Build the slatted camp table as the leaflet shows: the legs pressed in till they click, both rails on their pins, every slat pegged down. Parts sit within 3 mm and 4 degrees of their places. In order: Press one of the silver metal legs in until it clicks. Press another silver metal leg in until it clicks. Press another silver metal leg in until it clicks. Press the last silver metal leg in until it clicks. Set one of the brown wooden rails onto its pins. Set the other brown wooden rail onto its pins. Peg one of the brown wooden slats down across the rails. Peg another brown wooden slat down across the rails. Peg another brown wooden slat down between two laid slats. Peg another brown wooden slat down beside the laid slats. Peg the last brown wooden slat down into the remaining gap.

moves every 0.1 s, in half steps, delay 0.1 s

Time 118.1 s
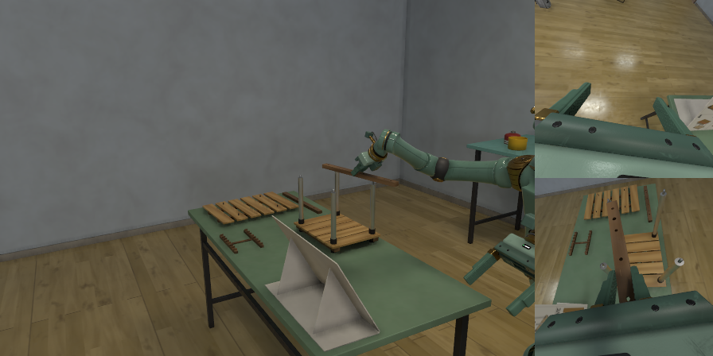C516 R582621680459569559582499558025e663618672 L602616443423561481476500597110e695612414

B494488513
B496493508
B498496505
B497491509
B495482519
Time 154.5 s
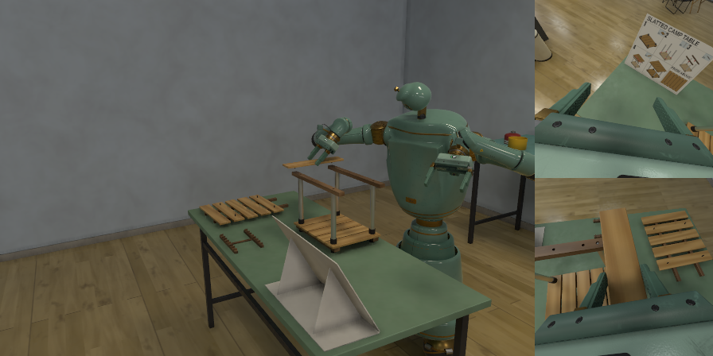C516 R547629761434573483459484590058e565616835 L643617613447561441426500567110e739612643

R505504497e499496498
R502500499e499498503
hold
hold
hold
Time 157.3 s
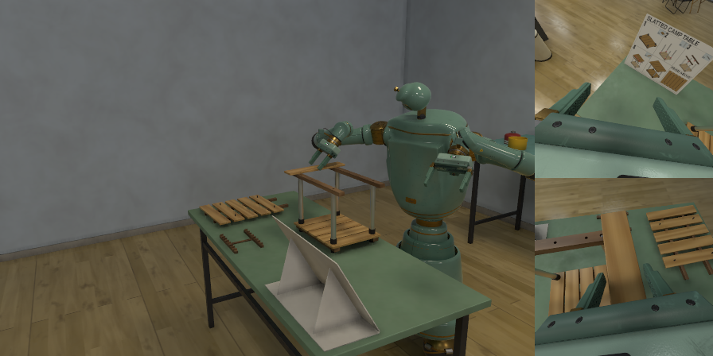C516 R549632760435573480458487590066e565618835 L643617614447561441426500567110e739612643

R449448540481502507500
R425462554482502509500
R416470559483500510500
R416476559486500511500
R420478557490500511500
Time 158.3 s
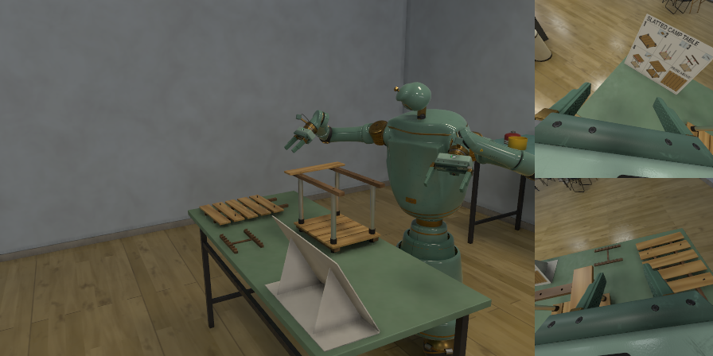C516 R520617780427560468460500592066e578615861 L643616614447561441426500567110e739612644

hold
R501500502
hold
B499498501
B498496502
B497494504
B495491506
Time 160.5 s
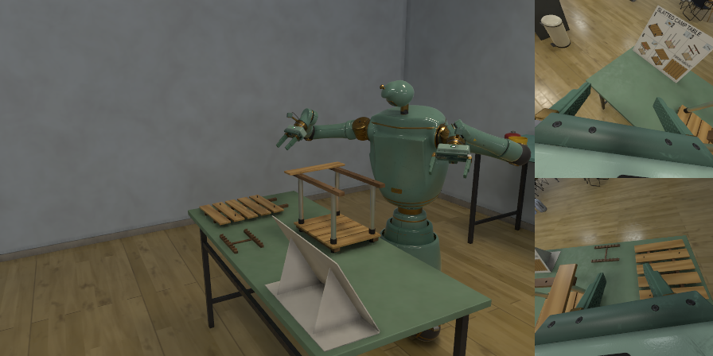C516 R511617796433560456445500583066e555615884 L662617653458561433415500553110e750612697

B478454527
B476452529
B476452529
B476450530
B475449531
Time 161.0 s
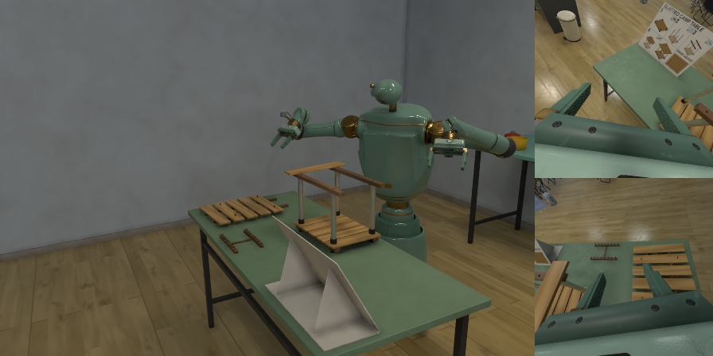C516 R505617804438560449437500577066e540615896 L670616678465561429410500544110e753612729

B475448531
B474447531
B474447531
B474446532
B474446533
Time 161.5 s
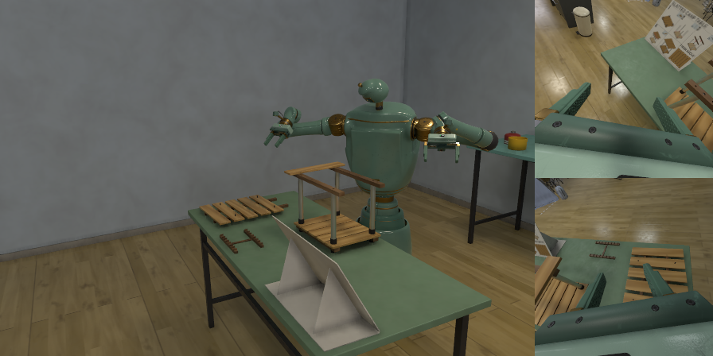C516 R498617812444560443428500570066e521615907 L676616705474561425406500533110e752612766

B474445533
B474446532
B474445532
B474445532
B474446532
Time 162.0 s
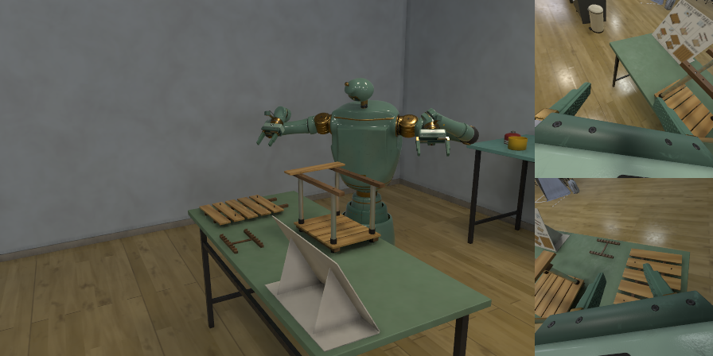C516 R488617819451560437420500561066e501615916 L678616734483561422402500522110e747612804

B474447532
B474448532
B475448531
B476449530
B476450529
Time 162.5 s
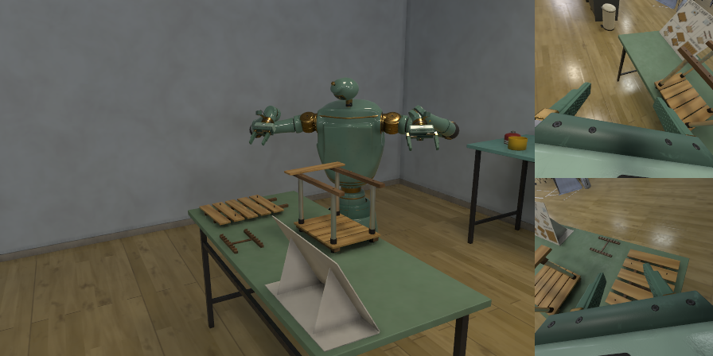C516 R479617825459560431414500551066e480615923 L677616763492561421401500511110e738612839

B476452529
B477453528
B478455527
B479456526
B480458525
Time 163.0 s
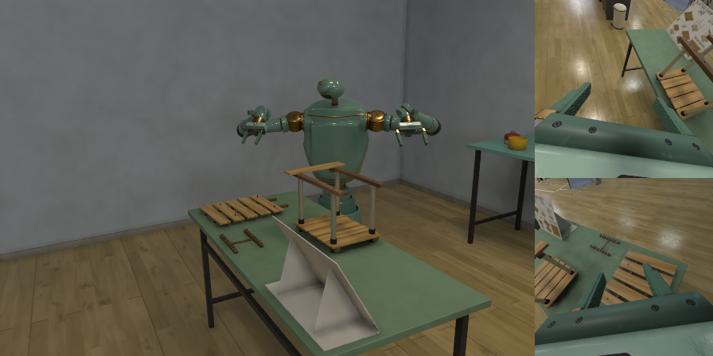C516 R470617830466560428409500542066e461615927 L673616787500561421400500500110e725612871

B480460524
B481462523
B482464522
B483466520
B485469518
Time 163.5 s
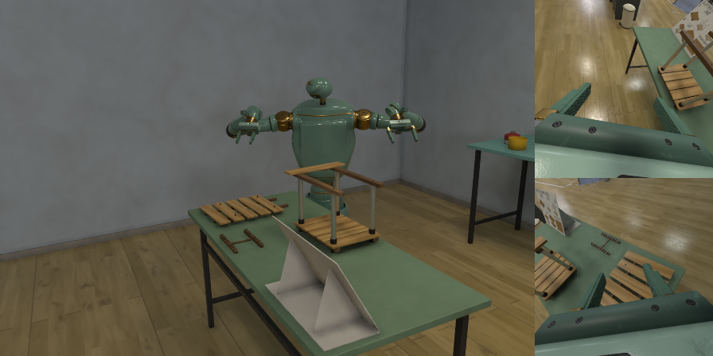C516 R462617833473560425406500534066e445615929 L668616808506561421400500492110e713612896

B486471517
B487474516
B488476515
B489478513
B490481511
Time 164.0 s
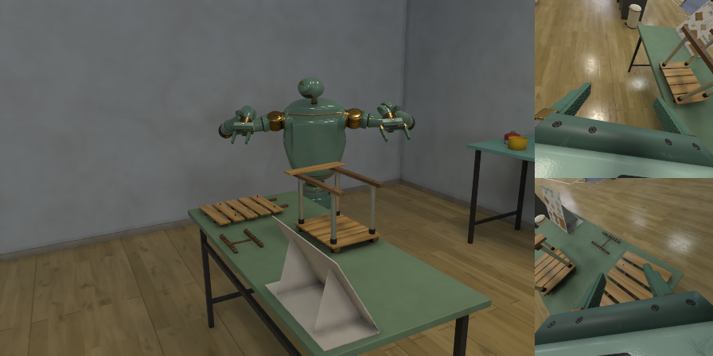C516 R457617834477560424404500529066e433615930 L664616821511561421401500486110e703612912

B492484510
B493487508
B495490506
B496492505
B497495503
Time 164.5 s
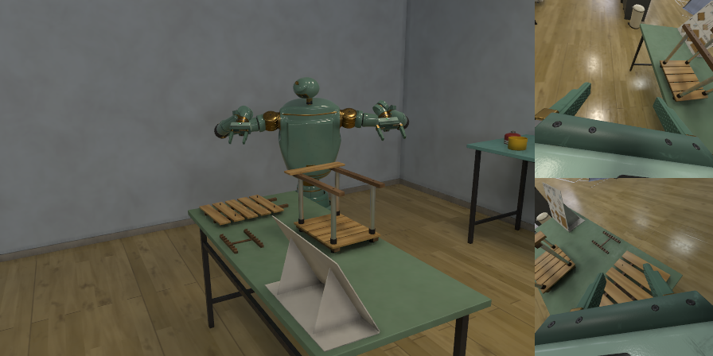C516 R454617835479560423403500526066e427615930 L661616828513561422401500483110e697612921

hold
hold
hold
hold
hold
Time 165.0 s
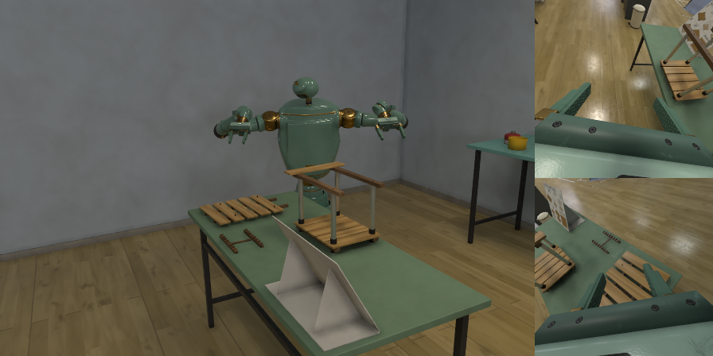C516 R453617835480560423403500525066e426615930 L661617829514561422401500483110e696612923

hold
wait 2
B500497501
B499493503
B499490506
B499487508
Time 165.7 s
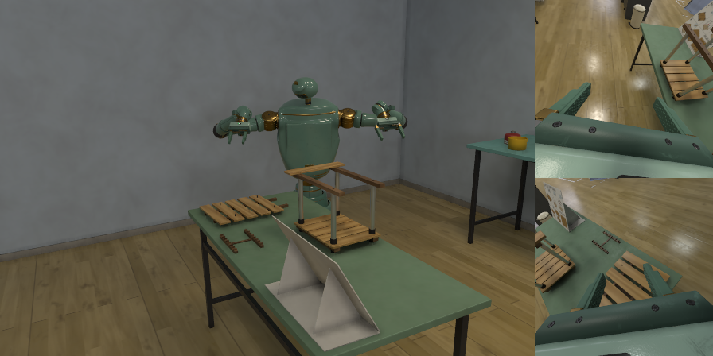C516 R453617835480560423403500525066e424615929 L660617830514561422402500482110e695612923

B499483509
B498479511
B498476513
B497472515
B497469516
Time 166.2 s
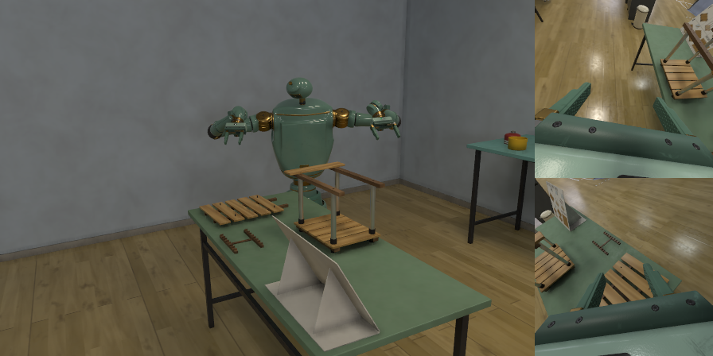C516 R448617832483560422402500521066e417615925 L655616835517561422402500478110e687612929

B497466518
B497463520
B497459521
B497457523
B496454524
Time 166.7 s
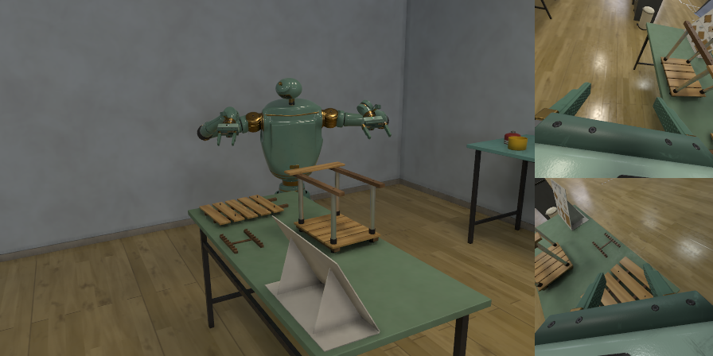C516 R439617826488560421401500514066e402615918 L645617844522561424404500472110e672612940

B496452526
B496449527
B496447528
B496444529
B496443530
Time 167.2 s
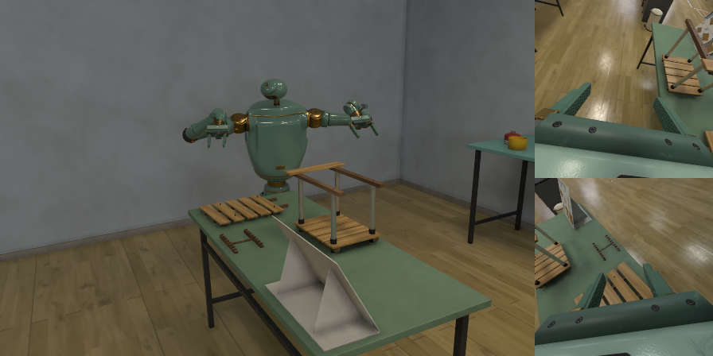C516 R427617817496560420400500505066e382615905 L631617855530561426407500463110e649612953

B496441531
B496439533
B496439533
B496437533
B495436534
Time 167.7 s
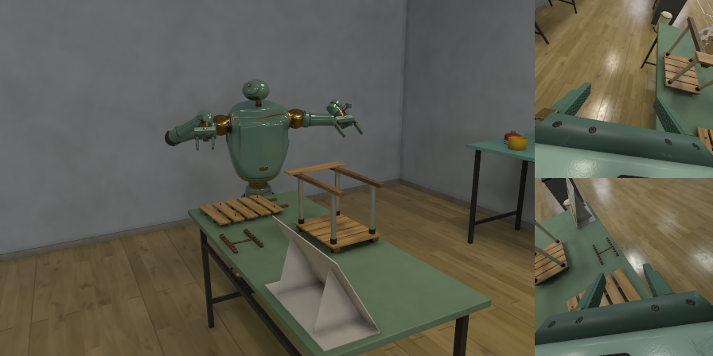C516 R415617805505560420400500493066e360615887 L613616866538561430412500452110e619612965

B495434535
B495435534
B496434535
B496435535
B496434535
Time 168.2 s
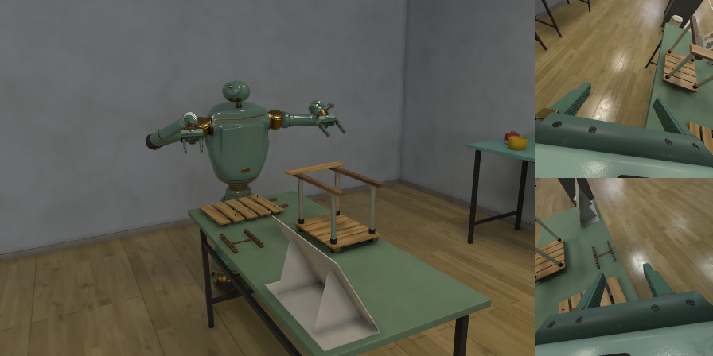C516 R403617790515560422402500480066e339615865 L592616876547561436419500441110e586612975

B495434535
B495435534
B495435534
B496437533
B496438533
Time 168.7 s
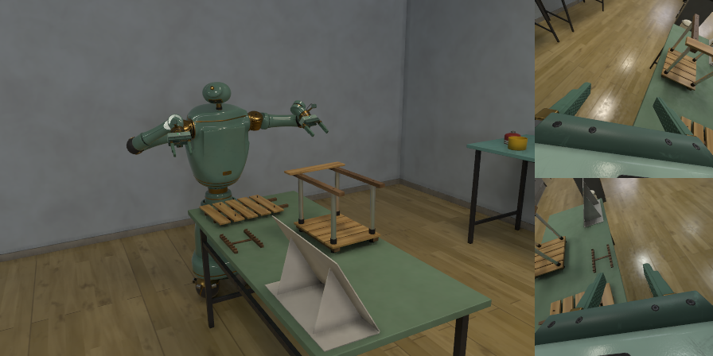C516 R393617774525560424405500468066e320615840 L570616883554561442427500432110e551612980

B496439532
B496440532
B496442531
B496443530
B496445529
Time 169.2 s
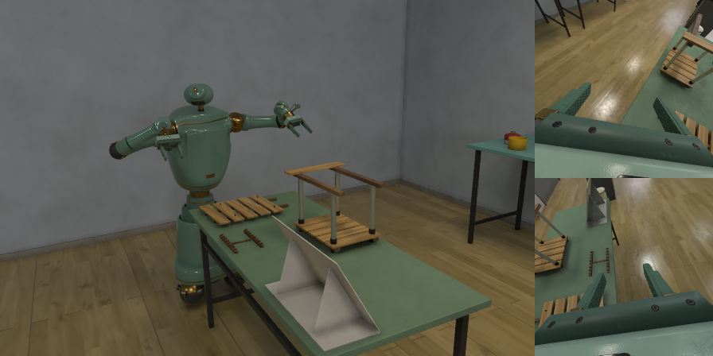C516 R386617758534560428409500458066e305615815 L549616886561561449435500424110e519612981

B496447528
B496451526
B496453525
B496455524
B497457523
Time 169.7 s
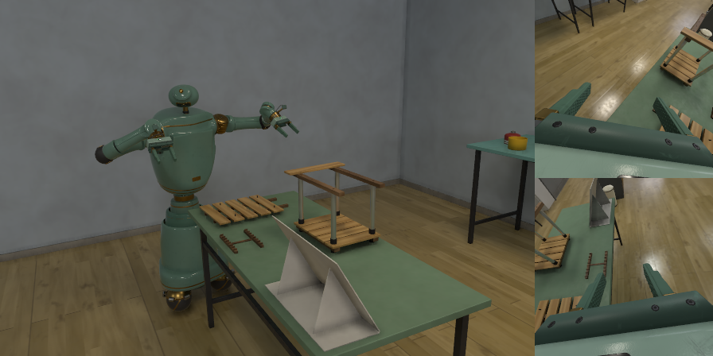C516 R381617744541560431414500449066e295615793 L531617888565561455443500418110e491612979

B497461521
B497464519
B497467517
B498470516
B498474514
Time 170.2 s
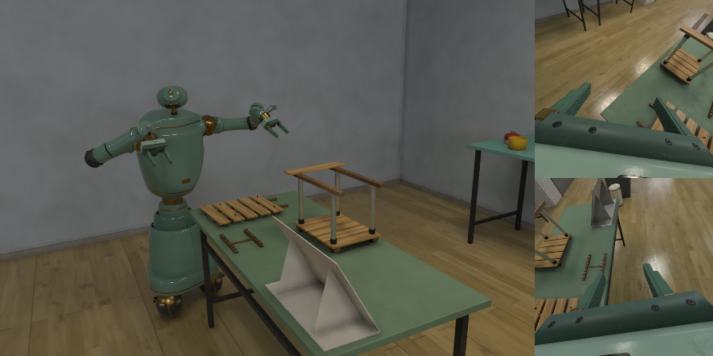C516 R378617734545560434418500443066e289615775 L518616888568561460449500414110e471612976

B498477512
B498481510
B498484508
B499487507
B499491505
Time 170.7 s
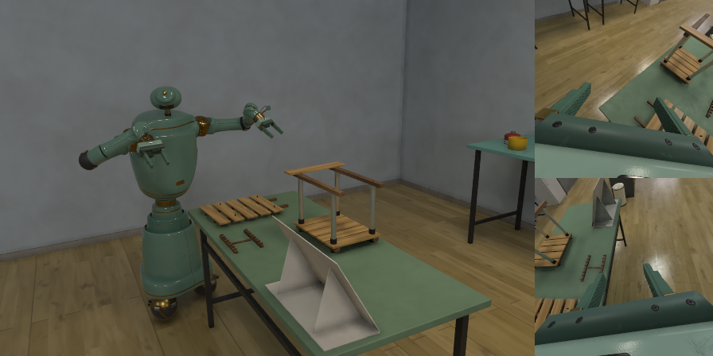C516 R377617728548560436420500440066e286615765 L510616887570561462452500412110e460612973

B500495503
hold
hold
hold
hold
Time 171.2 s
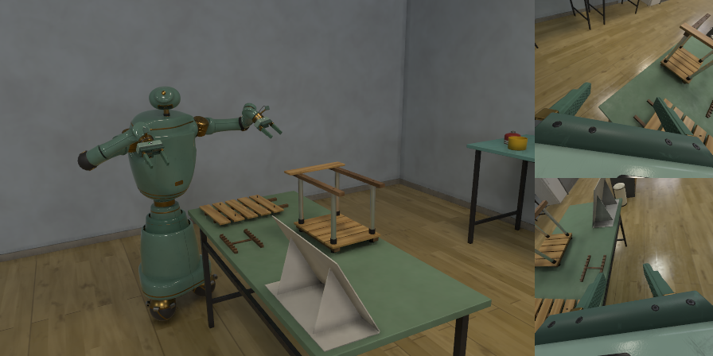C516 R378617727548560437421500439066e286615763 L509617887570561463453500412110e457612972

L492512495507510503460
L487526489513520506460
L486534485514528508473
L487534482514532508500
L489532478512536509500
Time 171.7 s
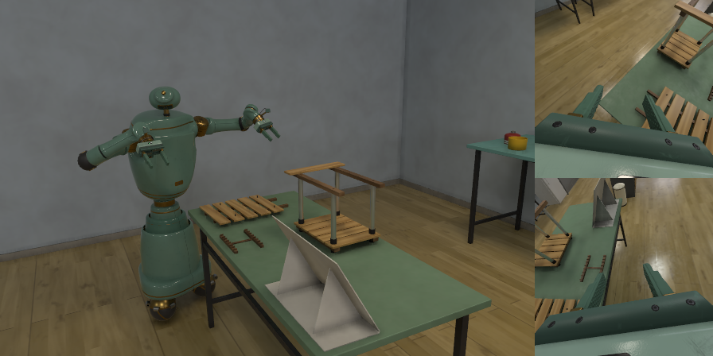C516 R378617727548560437421500439066e286615763 L507622885562567458440505420066e457613972

L490532476508538509500
L490530476500538507500
L490528476494538506500
L491526477490536503500
L490526476485536502500
